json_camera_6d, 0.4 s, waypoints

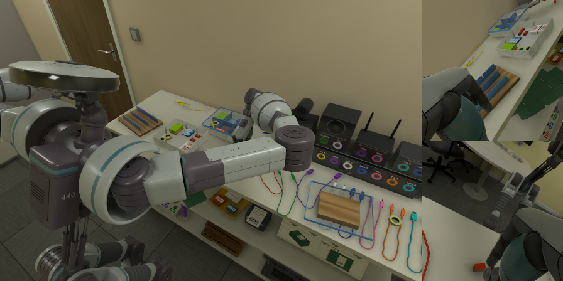R 151 44 1241, 4 76 65, -68 49 -54, 0, tips 22 45 152, 25 68 154, 9 54 86. L -648 -138 1408, 5 76 64, -90 31 -30, 45, tips 21 -13 153, 21 -102 155, 9 -55 93. Base. Camera 943, -5 -76 -65
{"right": {"position": [0.151, 0.044, 1.241], "rotation": [0.730, 0.417, -0.541, -0.682, 0.495, -0.539], "gripper": 0.000, "thumb": [0.022, 0.045, 0.152], "index": [0.025, 0.068, 0.154], "middle": [0.009, 0.054, 0.086]}, "left": {"position": [-0.648, -0.138, 1.408], "rotation": [0.430, 0.567, -0.703, -0.902, 0.311, -0.301], "gripper": 0.045, "thumb": [0.021, -0.013, 0.153], "index": [0.021, -0.102, 0.155], "middle": [0.009, -0.055, 0.093]}, "base": [0.000, 0.000, 0.000]}

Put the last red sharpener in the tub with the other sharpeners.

{"right": {"position": [0.105, 0.023, 1.268], "rotation": [0.742, 0.414, -0.527, -0.669, 0.504, -0.546], "gripper": 0.000, "thumb": [0.022, 0.045, 0.153], "index": [0.024, 0.071, 0.155], "middle": [0.008, 0.054, 0.093]}, "left": {"position": [-0.648, -0.138, 1.408], "rotation": [0.430, 0.567, -0.703, -0.902, 0.312, -0.300], "gripper": 0.044, "thumb": [0.021, -0.013, 0.153], "index": [0.021, -0.101, 0.155], "middle": [0.009, -0.055, 0.092]}, "base": [0.000, 0.000, 0.000]}
